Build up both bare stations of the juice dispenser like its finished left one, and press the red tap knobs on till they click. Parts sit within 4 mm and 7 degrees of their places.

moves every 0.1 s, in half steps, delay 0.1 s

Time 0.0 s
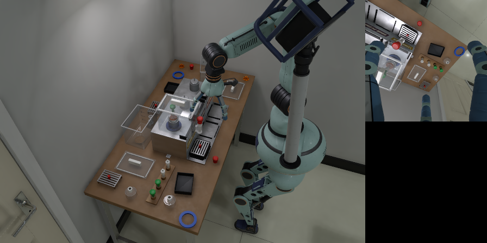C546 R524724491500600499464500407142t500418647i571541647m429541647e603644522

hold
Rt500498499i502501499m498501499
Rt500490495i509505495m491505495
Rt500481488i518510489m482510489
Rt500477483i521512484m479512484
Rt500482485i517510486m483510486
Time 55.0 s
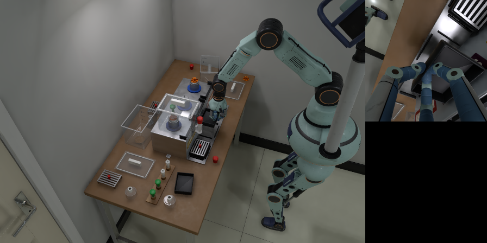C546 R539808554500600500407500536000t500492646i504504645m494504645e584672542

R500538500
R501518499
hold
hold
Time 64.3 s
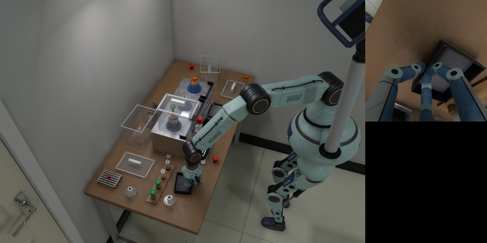C546 R503830467499600500401499513000t500491646i504504646m494504645e568715492

hold
R501496501
R508476503
R520454509
R541440518500502500500
R564438530
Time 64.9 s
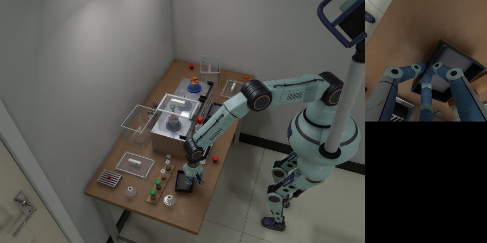C546 R505825468499600500401499513000t500491646i504504646m494504645e569708492

R581442538501504499500i474481475
R588452545501504499500
R588460551500504497500
R588464554499504499500
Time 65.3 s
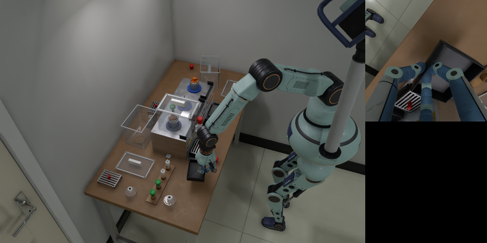C546 R521813476499600500401499516000t500491646i505504646m494504645e576685497

R586470561500504500500
R585476568501506499500
R582484574501506499500t499525483i475480475
R575488578501506499500
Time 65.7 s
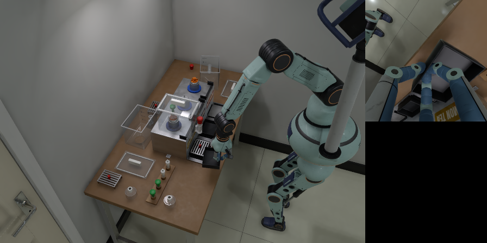C546 R538806487498600500402498519000t500491646i505504646m494504645e584669505

R569488584
R563490589501504499500
R554494593501506499500
R545496599501506499500
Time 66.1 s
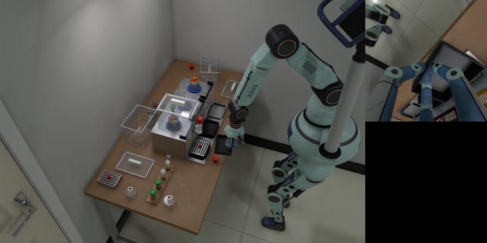C546 R554804505498600500403499523000t500491646i505504646m495504645e590661515

R535498603500506500500
R527502606500506500500
R517504608501506499500
R508506607501506499500
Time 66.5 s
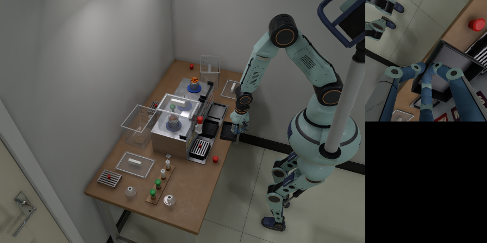C546 R564803530498600499404499528000t500491646i505504646m495504645e593658529

R498508609503506500500t499525483i476479475
R491510610503506500500
R484514609
R480516607501504501500
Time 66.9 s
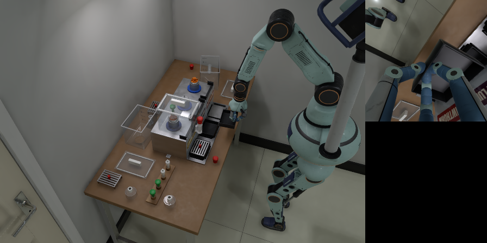C546 R564805554499600500405499532000t500491646i505503646m495504645e594661544

R476518606501506501500
R470522603t499525483
R467530595503504500500t499525483
R469534582503504500500t499525483
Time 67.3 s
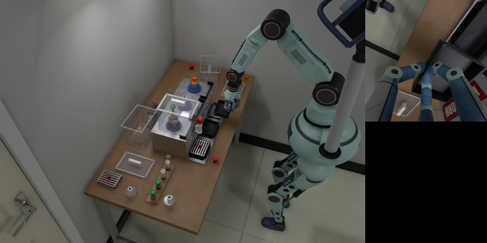C546 R559809578498600500406498535000t500491646i505503646m495504645e593669557

R476534558t499525483i476479475
R487530533501502501500t499525483
R494518514t499525483
Rt498525483
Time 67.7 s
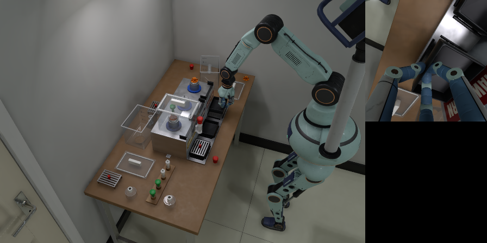C546 R554817591499600500407499537000t500491646i505503646m495504645e590678565

R500498500t498525483i476478476
Rt498525483
R500500500t498525483
R500504500t498525483i476478475
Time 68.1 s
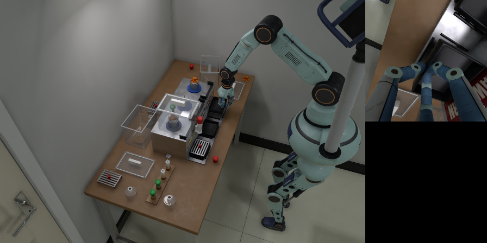C546 R554817592498600501407498537000t500491646i505503646m495504645e589679565

R500510500t498525483
R497510500500502500500t498525483
R497510500t498525483
R500512500t498525483
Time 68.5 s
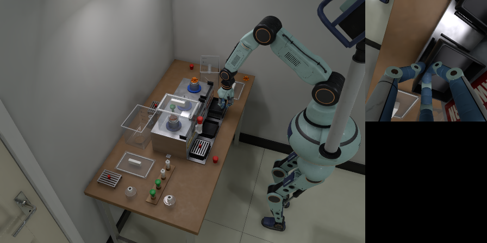C546 R554819592498600501407498538000t500491646i505503646m495504645e589680566

R501512499500502503500t498525483i477478476
R500510500t498526483
R500510500t498526483
R500510500t498526483
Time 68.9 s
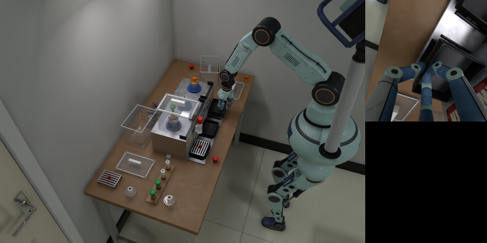C546 R554821592497600501408497539000t500491646i505503646m495504645e588682566

R500510500t498526483
R500512500500502500500t498526483
R500512500t498526483
R499510501t498526483
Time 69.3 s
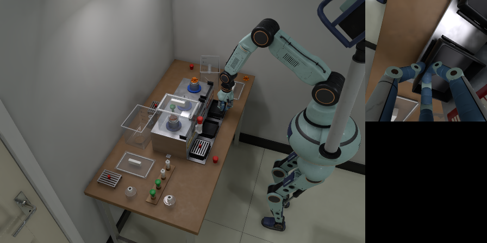C546 R554824592497600501408497539000t500491646i505503646m495504645e587684567

R499510501t498526483
R500510500t498526482
R501510499t498526482
R500512500t498526482
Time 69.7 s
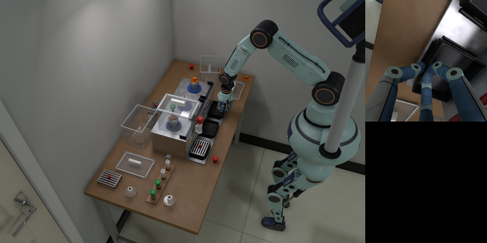C546 R553826592497600501408497540000t500491646i505503646m495504645e586686568

R500512500t498526482i478478476
R500510500t498526482
R500500500t498526483
Rt498525483i478477476
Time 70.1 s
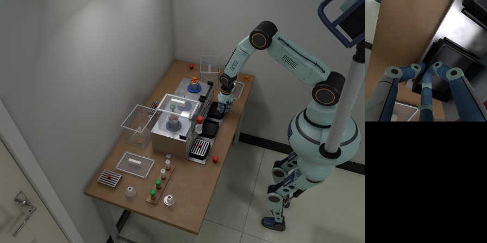C546 R554828592497600501408497540000t500491646i505503646m495504645e586687568

Rt498526483
Rt498526483
Rt498526483
Rt498526483
Rt499516490i485485487m517489487
Rt500503498i497497498m503498498
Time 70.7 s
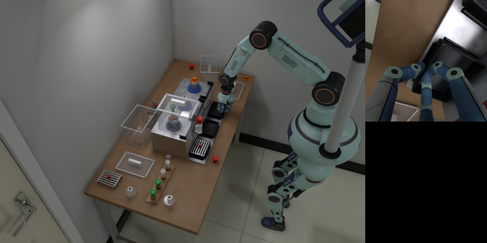C546 R554828592497600501408497540000t500491646i505503646m495504645e586687568

Rt500498500i501501500m499501500
Rt500497500i503502500m497502500
Rt500493500i508504500m494503500
Rt500487500i511506500m490505501
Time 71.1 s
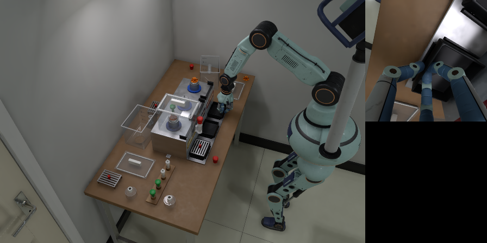C546 R553828592497600501408497540003t500489646i507505646m494505645e586687568

Rt500490500i511506500m489505501
Rt500495500i507504500
hold
Rt500501500
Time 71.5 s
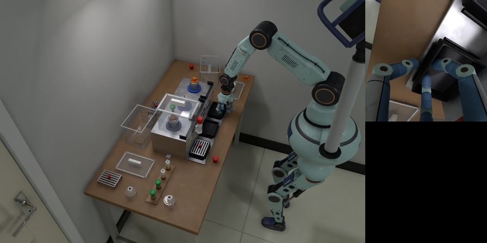C546 R554828592497600501408497540025t500477646i517510646m484510646e586687568

R499492501
R500470503
R506448508t500499500i501500500m498500500
R513436518
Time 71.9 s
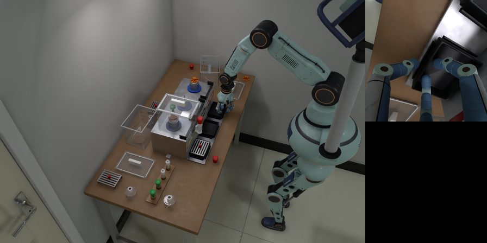C546 R553825592497600501408497540028t500478646i519511646m481511646e587685567

R521436535
R531450559499502499500
R542464579
R549478589
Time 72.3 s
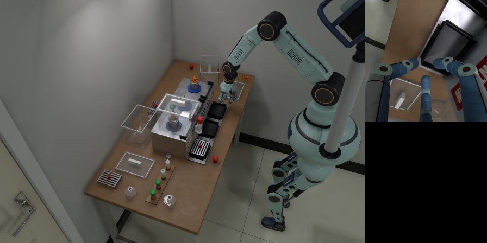C546 R557813598497600501408497540030t500477646i520511646m480511646e594676569

R552484592501502499500
R551490591500502497500
R551494593500502497500
R551498593
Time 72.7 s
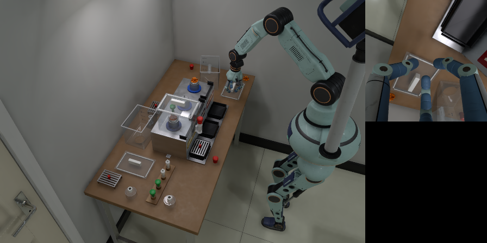C546 R569808620498600500409498541030t500477646i520511646m479511646e603676578

R551500593501502499500
R549504592501504499500
R549508592
R552510592500502500500
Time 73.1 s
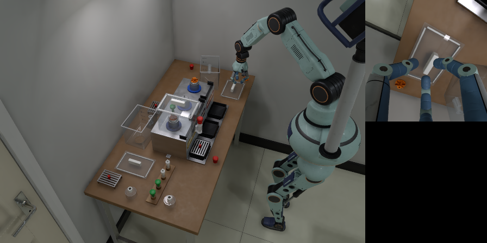C546 R580808640499600500410499543030t500477646i520511646m479511646e610682588

R552514592500502500500
R549518592501502499500
R548524588501502499500
R544534578501502499500
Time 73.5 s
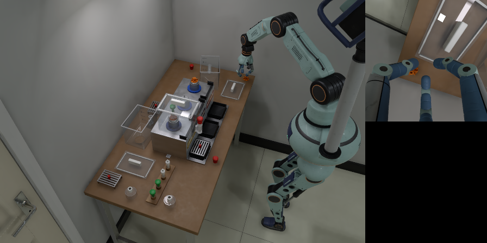C546 R590810658499600499410499544030t500477646i520511646m479511646e617693599

R535538564501502499500
R524534544501502499500
R513526524
R506512511
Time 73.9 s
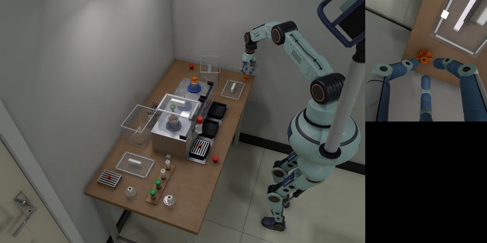C546 R599818675500600499411500545030t500477646i520511646m479511646e623709606

hold
hold
R499516499
R499530499500502500500
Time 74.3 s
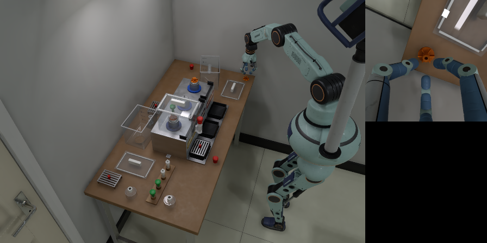C546 R600820676500600500411500545030t500477646i520511646m479511646e623711607

R500538497
R500536500t500503500i497499500m503499500
R500532500t500503499i497498499m504499499
R500526500t500503500i498499500m503499500
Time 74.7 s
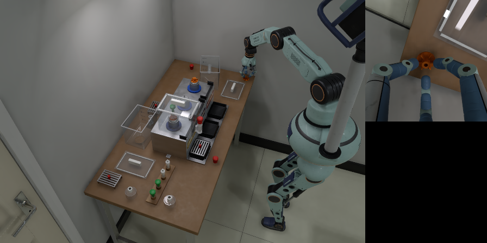C546 R600827676500600499411500546030t500477646i520511646m480511646e623717607

R500514500t500502499i497498499m503499499
R500504500t500500501i500500501m500500501
Rt500502499i497498499m502498499
Rt500503501i498499501m502499501
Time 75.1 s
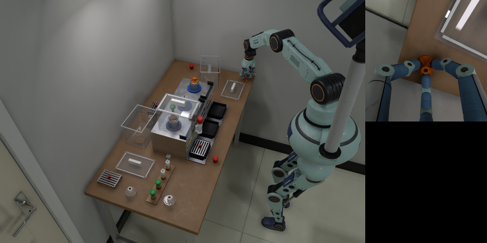C546 R600831676500600500411500546024t500480646i517510646m483510646e623720608

Rt500504500i498499500m503498500
Rt500502499i496498498m504498498
Rt500503500i497498500m503498500
Rt500503501i497498501m503498501
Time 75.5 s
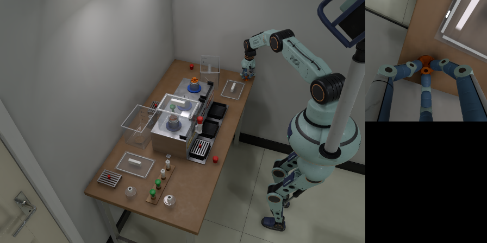C546 R600831676500600500411500546016t500484646i514508645m486508645e623720608

hold
Rt500499500i497498500m501500500
Rt500502498i497498498m503498498
Rt500506497i493496496m507496496
Rt500509496i490494494m511494494
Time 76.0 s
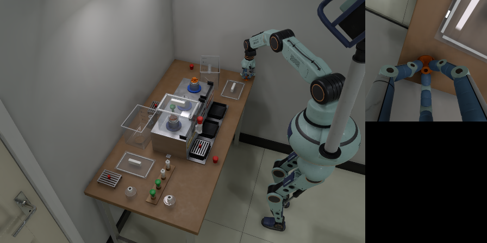C546 R600830676500600500411500546013t500485646i512507646m487507646e623719608

hold
hold
R497476494m509495495
R497448486
R493424470500498500500
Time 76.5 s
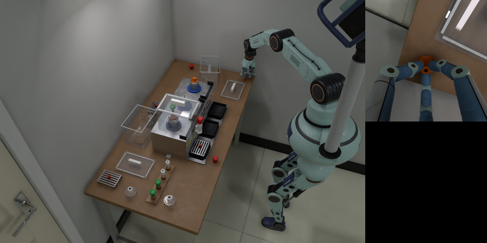C546 R600829676500600500411500546011t500486646i511506646m488507646e623717607

R490414453
R486410441500496500500
R485414434
R483416429499496499500
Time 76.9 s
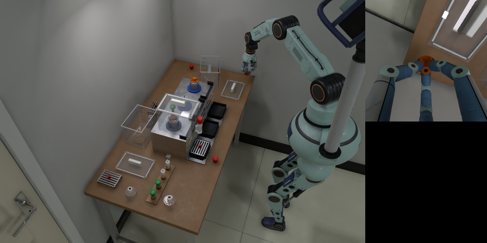C546 R598813668500600500411500545011t500486646i511506646m488507646e621695601

R483418426499496499500
R482420425
R483420424497496500500
R483422421
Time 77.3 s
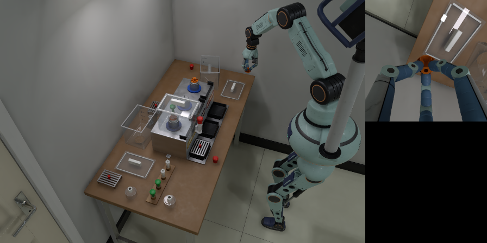C546 R594793651500600501410499543011t500486646i511506646m488507646e620674589

R483426421499496499500
R480426418499496499500
R480428418497496500500
R482434422497496500500
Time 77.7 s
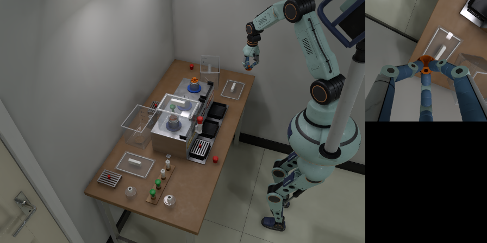C546 R591776633500600501408500540011t500486646i511506646m488507646e621658573

R483440426
R486456443499498499500
R490470462
R496486482499498501500
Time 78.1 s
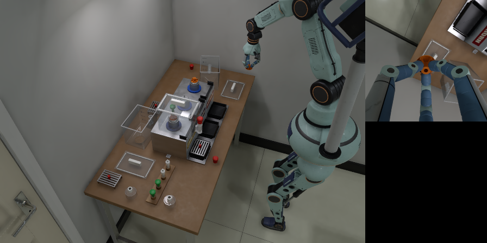C546 R587763617500600501407500538011t500486646i511506646m488507646e624648559

R499496496
hold
hold
hold
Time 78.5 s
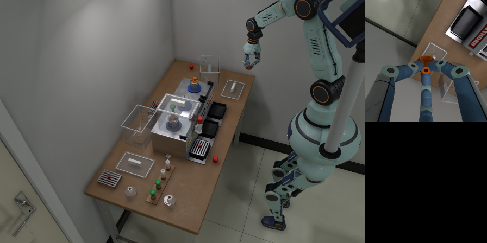C546 R587762615500600500407499537011t500486646i511506646m488507646e625646557

B502502500
B505506500
B509510500
B513514500
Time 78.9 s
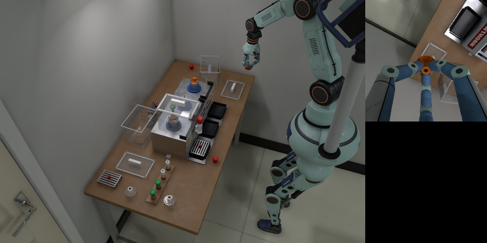C546 R585762614499600500407499537011t500486646i511506646m488507646e624646556

B517518500
B520522500
B523525500
B526528500
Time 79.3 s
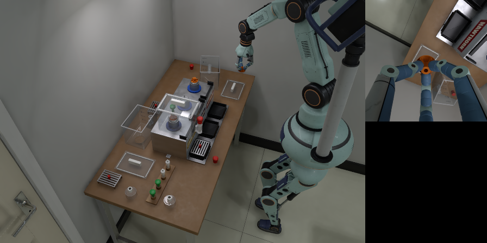C546 R574762609499600500407499537011t500486646i511506646m488507646e614646552

B528531500
B530533500
B532534500
B534536500
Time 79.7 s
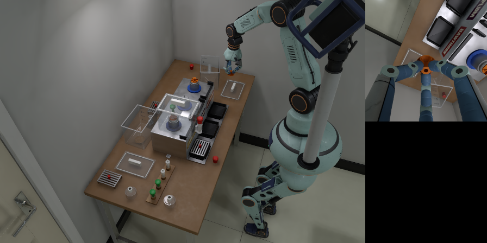C546 R557762601499600500407499537011t500486646i511506646m488507646e598646544

B534537500
B534537500
B535537500
B534537499
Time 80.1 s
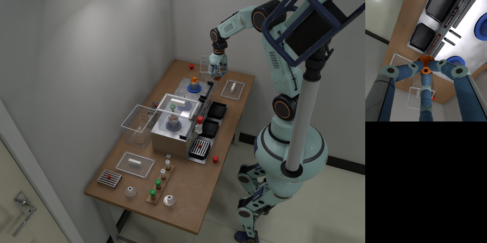C546 R540762592500600500407500537011t500486646i511506646m488507646e578646534

B533536499
B532534500
B530533500
R500500500 B528530500
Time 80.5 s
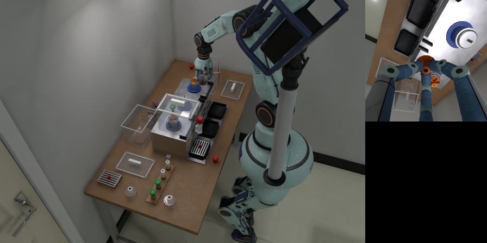C546 R518762582500600500407500537011t500486646i511506646m488507646e558646525

B526528500
B523525500
B519522500
B517518500
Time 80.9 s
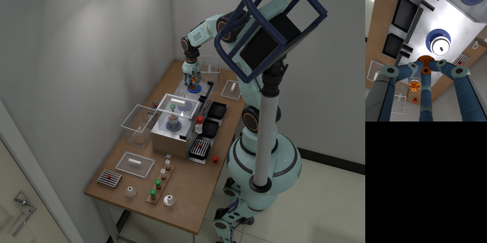C546 R503762575500600500407500537011t500486646i511506646m488507646e543646518

B513514500
B509510500
B506506500
hold
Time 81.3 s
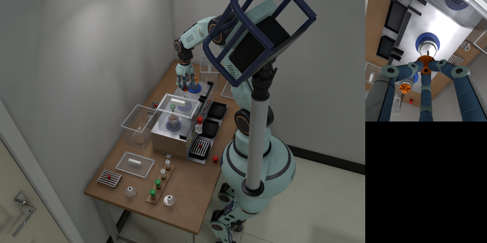C546 R496762571500600500407500537011t500486646i511506646m488507646e535646514

hold
Rt500507497i490495494m508494495
hold
hold
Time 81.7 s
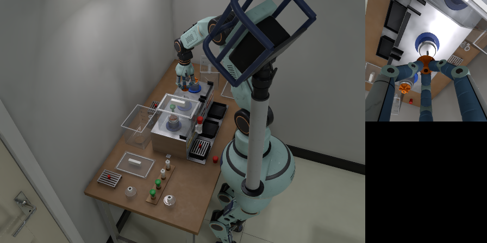C546 R496762571500600500407500537011t500486646i511506646m488506646e534646513

hold
hold
R500502500
R497518500
R497536500
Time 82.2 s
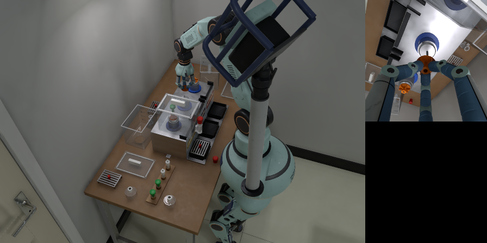C546 R496762571500600500407500537011t500486646i511507645m488506646e534646514

R499540501
R499532501i492494495m510495495
R500518500
hold
